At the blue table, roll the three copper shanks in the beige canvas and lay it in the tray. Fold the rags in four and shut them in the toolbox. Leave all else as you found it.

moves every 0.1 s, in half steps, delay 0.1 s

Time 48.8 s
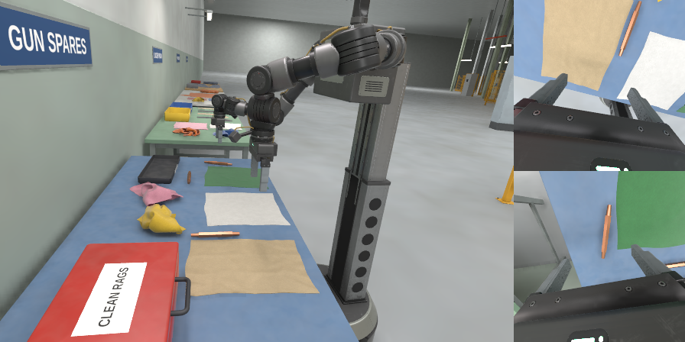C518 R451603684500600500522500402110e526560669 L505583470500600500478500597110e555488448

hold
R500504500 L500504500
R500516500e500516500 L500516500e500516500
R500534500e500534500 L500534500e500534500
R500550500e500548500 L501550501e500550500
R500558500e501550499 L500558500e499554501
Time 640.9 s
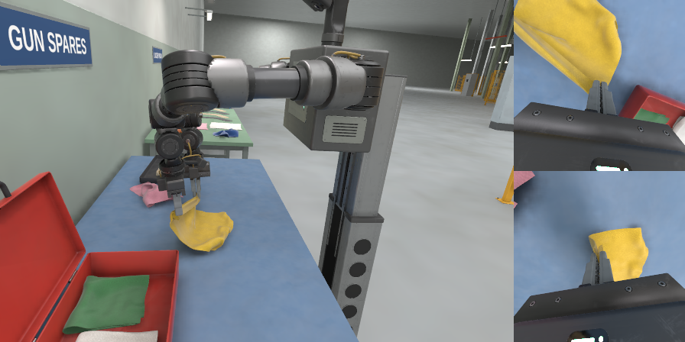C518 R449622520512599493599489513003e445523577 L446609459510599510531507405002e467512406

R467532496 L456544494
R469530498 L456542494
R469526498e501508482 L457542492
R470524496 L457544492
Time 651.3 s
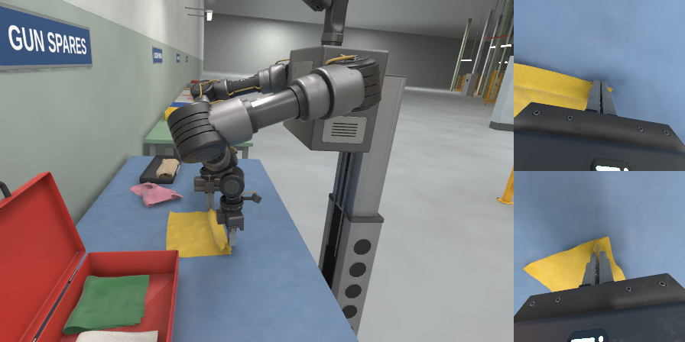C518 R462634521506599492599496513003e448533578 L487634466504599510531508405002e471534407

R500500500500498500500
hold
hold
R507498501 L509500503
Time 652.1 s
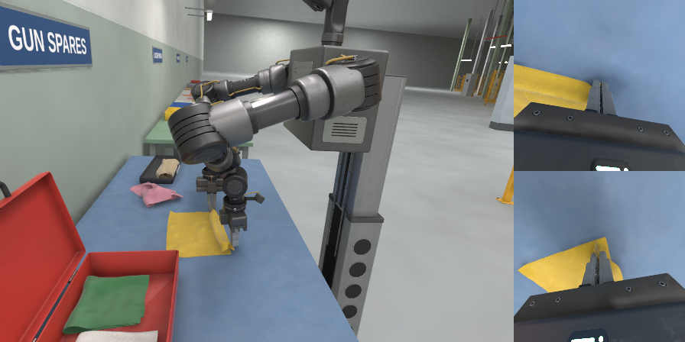C518 R467633522506599492599496514003e448534579 L492633467503599510531509405002e470535409

R537500508e501504496 L541500509
R538500509 L541502509
R537502508 L540504508
R538506509 L538506509
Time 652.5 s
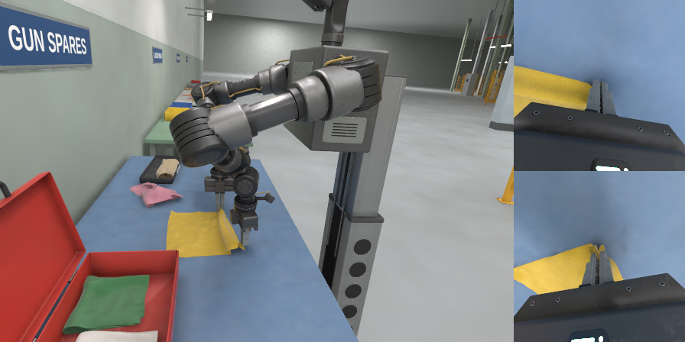C518 R474634524506599492599496514003e449535579 L500634468504599510531509405002e470539412

R536508509 L538508509
R530508506 L531506508
R520506505 L523506505
hold
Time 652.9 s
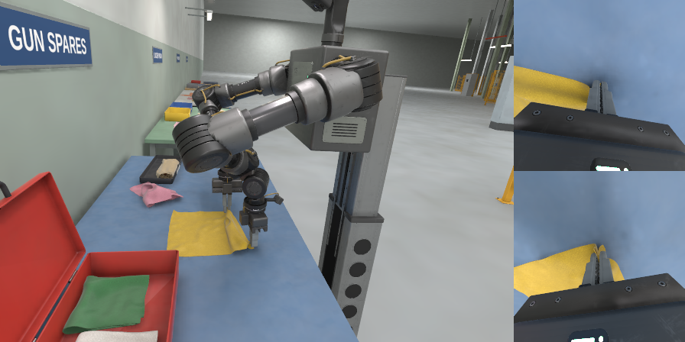C518 R480635525506599492599495514003e450538579 L506635470504599510531508405002e471542415

R504500501
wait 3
R503500500500500500510 L503498500500500500512
R507500501500500500535 L504498501500500500534
R516496504 L504492501
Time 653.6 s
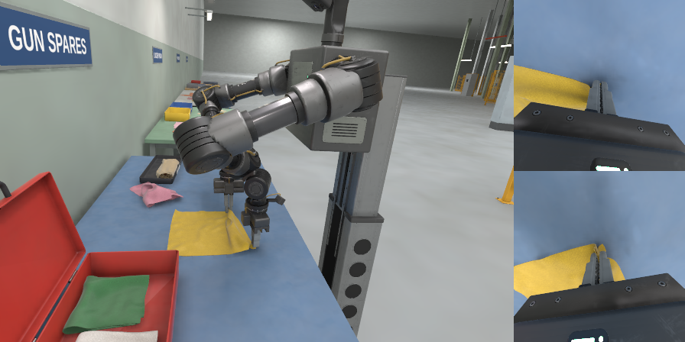C518 R481635525506599492599495513008e450539579 L507635470504599510531508405009e471543416

R520486505500500500535 L504484501500500500532
R511462503 L499462499
R497442497501500501507 L491444497500498500505
R486444495 L482446496497490500500
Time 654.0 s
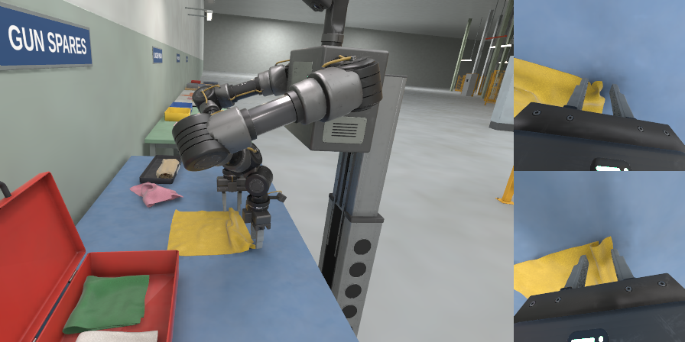C518 R483631526506599491599496513044e448535578 L507630470504599510531509405043e469538417

R484462496 L480464495497480500500
R483478498503498500500e491470492 L480480495499470499500
R483484498e493474490 L480484495499466499500e493472496
R483486495501498501500 L477486495497464497500e494472500
